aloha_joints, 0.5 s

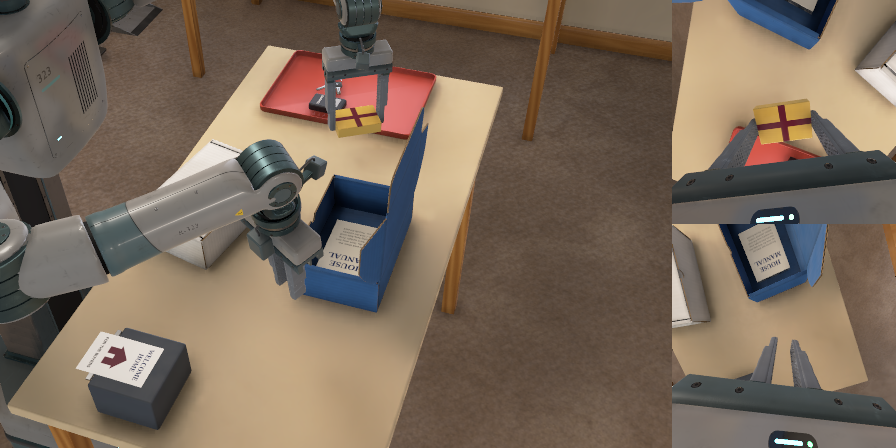R joints 105 45 -95 91 107 -88 -14, 647 -260 182, 0 17 -98, 86 -50 -9, 24. L joints 107 45 -108 104 101 -82 -2, 598 258 107, -1 1 -100, -86 -52 1, 90. Torso joints 587. Base. Camera 967 -1016 1106, -22 68 -70, 95 30 -1
[1.872, 0.778, -1.880, 1.813, 1.759, -1.439, -0.039, 0.70, 1.828, 0.791, -1.658, 1.584, 1.873, -1.540, -0.240, 0.19, 0.587, 0.000, 0.000, 0.000]

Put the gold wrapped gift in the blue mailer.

[1.811, 0.465, -1.830, 1.545, 1.786, -1.432, -0.353, 0.68, 1.827, 0.793, -1.658, 1.587, 1.873, -1.537, -0.239, 0.19, 0.588, 0.000, 0.000, 0.000]
